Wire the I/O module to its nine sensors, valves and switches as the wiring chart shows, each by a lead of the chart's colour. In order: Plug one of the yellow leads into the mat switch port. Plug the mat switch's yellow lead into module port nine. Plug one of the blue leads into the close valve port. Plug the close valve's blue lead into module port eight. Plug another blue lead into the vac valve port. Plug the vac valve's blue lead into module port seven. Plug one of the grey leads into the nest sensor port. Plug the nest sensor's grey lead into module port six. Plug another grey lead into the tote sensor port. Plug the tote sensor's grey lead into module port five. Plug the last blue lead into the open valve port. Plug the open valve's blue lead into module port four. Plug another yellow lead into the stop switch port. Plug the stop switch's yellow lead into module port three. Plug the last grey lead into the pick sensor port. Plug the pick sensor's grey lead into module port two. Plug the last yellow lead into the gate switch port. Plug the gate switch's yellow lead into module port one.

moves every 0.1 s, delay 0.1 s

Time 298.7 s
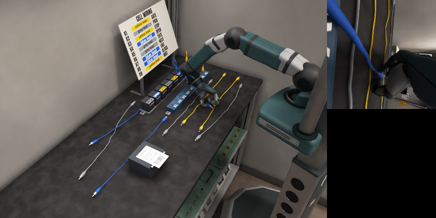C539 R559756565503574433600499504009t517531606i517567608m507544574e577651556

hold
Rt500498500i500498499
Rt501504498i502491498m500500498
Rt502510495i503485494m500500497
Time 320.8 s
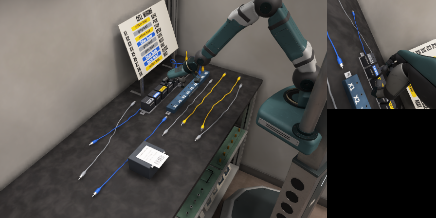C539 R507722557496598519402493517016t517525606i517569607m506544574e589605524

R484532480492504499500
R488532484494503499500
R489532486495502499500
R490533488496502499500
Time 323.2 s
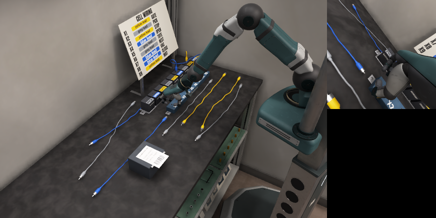C539 R505744548501600503404500529016t517525606i517569607m506544574e578617526

R482523476500495500500
R488521483500496500500
R493519491
R497518495500499501500
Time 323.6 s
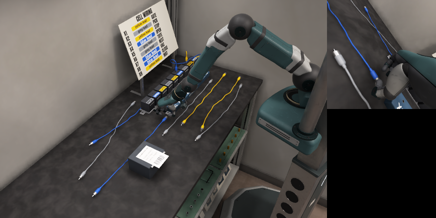C539 R499753541501600503403501523016t517525606i517569607m506544574e571625524

R499516497
R499509498
R500503499
hold
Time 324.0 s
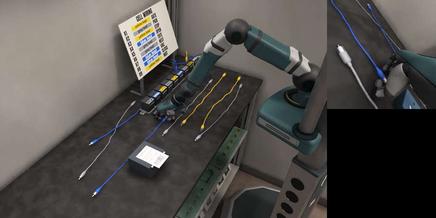C539 R499757540500600503403500523016t517525606i517569607m506544574e569628524

hold
Rt501505500i501496500
hold
Ri501496500
Ri500496501
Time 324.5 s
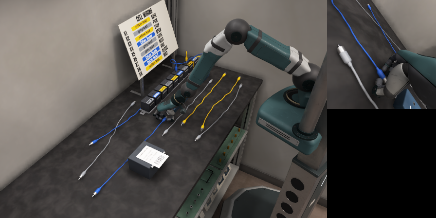C539 R499758540500600503403500523010t518529606i518565607m506544574e569628524

Ri500496501
Rt500501500i500496500
Rt500502500i500495500
Rt500503500i501495500
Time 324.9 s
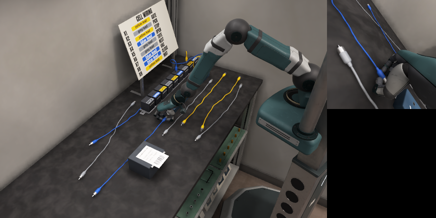C539 R499757540500600503403500523006t518531606i518561607m507544574e569628524

Rt500504500
Rt500502499i500498499
Rt501508495i501493495m500500497
R500501500t502514492i503487492
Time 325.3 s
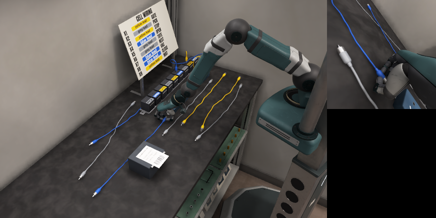C539 R499758540500600503403500523003t517533606i518558607m507544574e569628524

Rt502516491i503486491m500500497
Rt502516492i503485492m500500497
Rm500500497
Rm500500497
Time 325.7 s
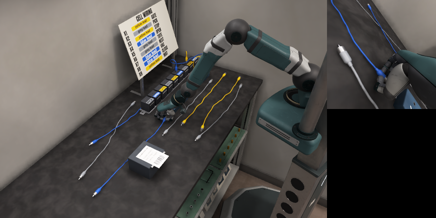C539 R499758540500600503403500523001t517535605i519557606m507544569e569629524

Rm500500497
R500500500501499500500t502514493i502487493m500500497
R500500500505493501500t502510495i502490495m500500497
R500500500510487501500t502507497i501493497m500500497
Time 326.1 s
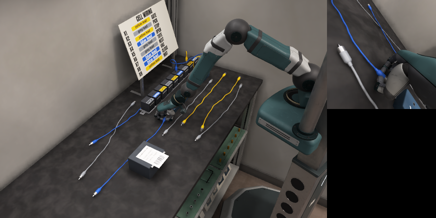C539 R498758541500600507402498519001t517535605i521557607m507544566e569629524

R500500500513485501500t502505498i499494498m500500497
R500500499513485502500t502504498i499495498m500501498
R500500499513485502500t501503499i499496499
R500501500514485502500t501502499i500497499
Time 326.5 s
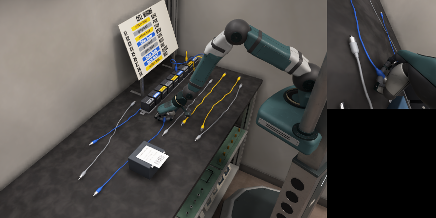C539 R498757541493597525400494496002t518534606i519558608m507545563e569629523

R500501500514485502500
R500501499515485502500m500500501
R500501499515486501500t500501499i501497498m500500502
R501502500515486501500t500501500
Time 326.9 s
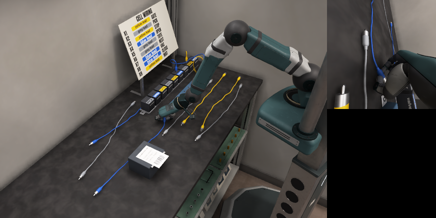C539 R498757541483589543404495473003t519534606i518559608m507545564e568629521

R501502500515486502500m500499502
R501502500514488502500i500497499m500499502
R501502500509492501500
Rm500500502
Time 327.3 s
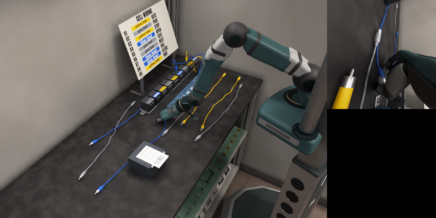C539 R497756542473579555410499457002t518534606i518559608m507544566e568630521

hold
hold
hold
hold
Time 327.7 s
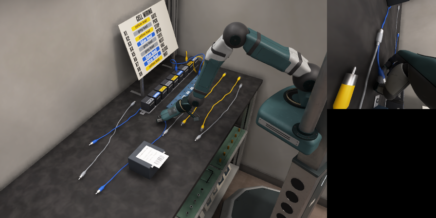C539 R497756542473578556410500456003t518534606i518559608m507544567e567630521

Rt500504499i501493497m500500501
R500500501t501510495i503488493m499500500
R500494500t502516492i504483490m500500498
R500486500t502516491m500500497
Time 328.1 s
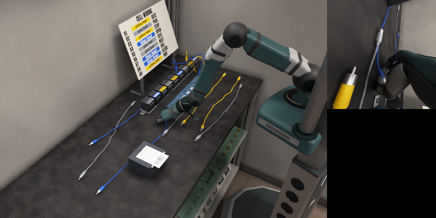C539 R497755542473579555410500456001t518534606i521557607m506544567e568630521

R500476500t502517491
R500471501m500501497
R500480501
R500492500
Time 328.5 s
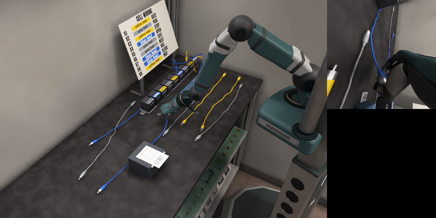C539 R497745542473579555410500456001t518534606i519557607m506545564e572622520

hold
R500500500
hold
R500496499
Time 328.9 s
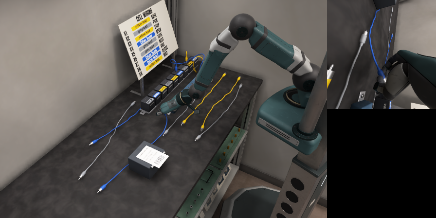C539 R497745542473579555410500456001t518534606i519557607m506545563e572622519

R496475490500498500500
R493451480500496500500
R492439476498497501500
R492437478495500501500
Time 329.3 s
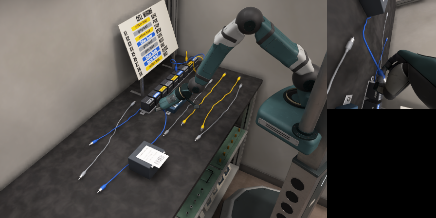C539 R495731536470579554412499453001t518534606i519557607m506545563e577614516

R491436482490505503500
R492434486486509504500
R493434488484511505500
R493434490483512506500
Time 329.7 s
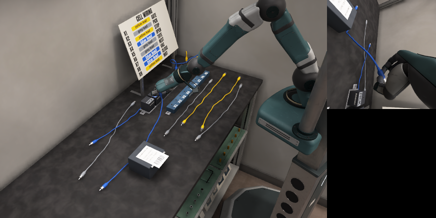C539 R492704528471585544408488462001t518534606i519557607m506545563e592599511

R493434491482513506500
R493434491481513505500
R494434491481513505500
R494434492481513506500
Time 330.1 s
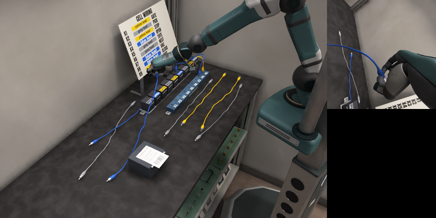C539 R489676524470592525405473485001t518535606i519557607m506545563e606591508

R494434492481513506500
R497436493481512505500
R508443500482513503500
R520454509483514501500
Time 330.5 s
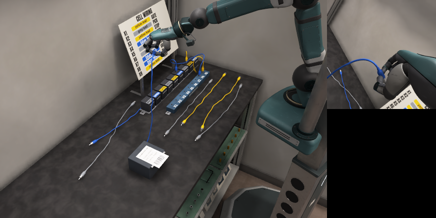C539 R488645520466594502407466516001t518535606i519557607m506545563e619586506

R531471517487513499500
R538486522492511496500
R539496525495510495500
R539500525495509494500
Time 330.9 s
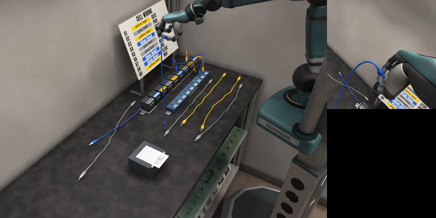C539 R501637527468595494411472535001t518535606i519557607m506545563e629584506

R539502526495510494500
R539502527495510493500
R539502528495511493500
R538501529495511492500
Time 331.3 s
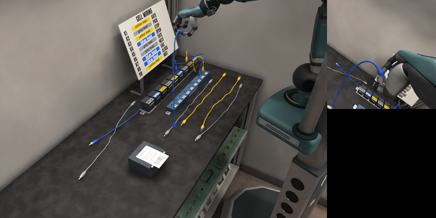C539 R520638539476597491416484552001t518535606i519557607m506545563e642583503

R538502529495512492500
R538502530494512492500
R538502530494513492500
R539501530494513492500
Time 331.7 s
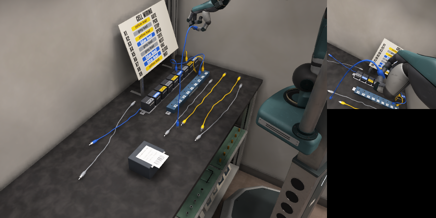C539 R536638550484598485426498567001t518535606i519557607m506545563e647583501

R539502531494514492500
R539502531494514493500
R540502531494515493500
R540501530493515494500
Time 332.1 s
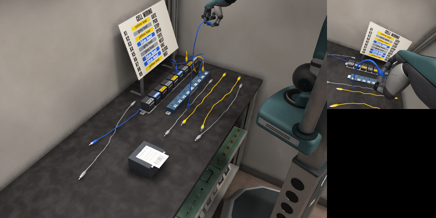C539 R552639561489597478443512581001t518535606i519557607m506545563e649583498

R540501530493516494500
R541502530494516495500
R542503529494516496500
R544502528495516496500
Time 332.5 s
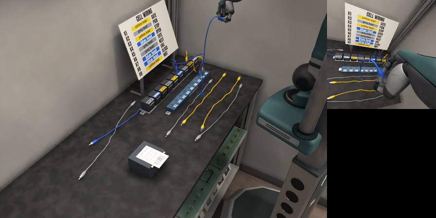C539 R566639571490595472462522590001t518535606i519557607m506545563e648583497

R545502527496516497500
R545502526496517498500
R546502524497517499500
R547502523498517500500
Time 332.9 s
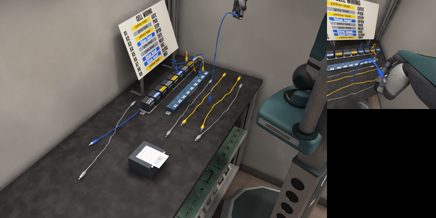C539 R585639582484594469489530595001t518535606i519557607m506545563e647584495

R548502521499518500500
R548502521499518501500
R548502521500517501500
R545502519500516500500
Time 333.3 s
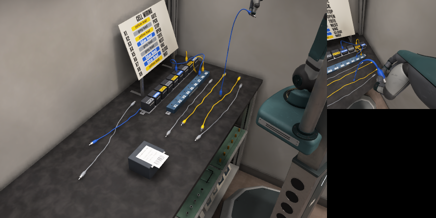C539 R603640590474593473514531594001t518535606i519557607m506545563e646584492

R531502512500510500500
hold
hold
hold
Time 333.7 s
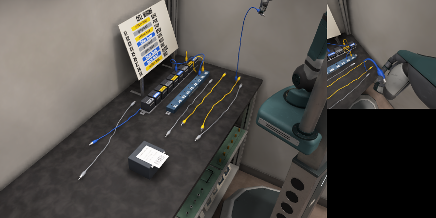C539 R611640593471593475523532592001t518535606i519557607m506545563e645584492

hold
R501500501
R501500501t502516492i504484489
R501500502
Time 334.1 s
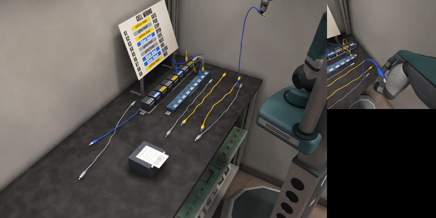C539 R611640593472593475523531592001t518535606i519557607m506545563e645584492

hold
hold
hold
hold
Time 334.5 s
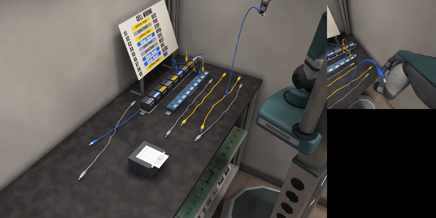C539 R611640594472593475523531592001t518534606i519557607m506545563e645584493

hold
hold
hold
hold
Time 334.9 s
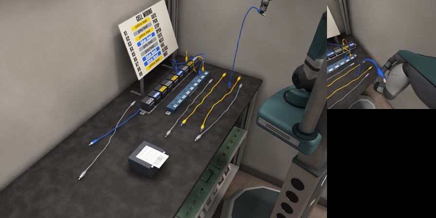C539 R611640594472593475523531592001t518534606i519557607m506545563e645584493

hold
hold
hold
hold
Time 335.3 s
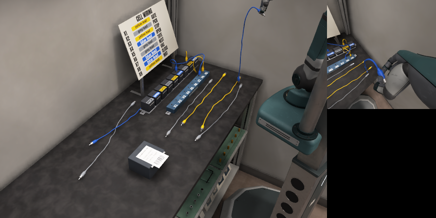C539 R611640594472593475523531592001t518534606i519557607m506545563e645584493

hold
hold
hold
hold
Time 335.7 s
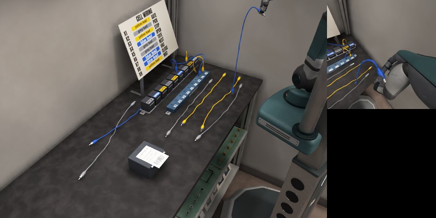C539 R611640594472593475523531592001t518534606i519557607m506545563e645584493

hold
R486514515503501502500
R472529530507502505500
R465536538509502506500
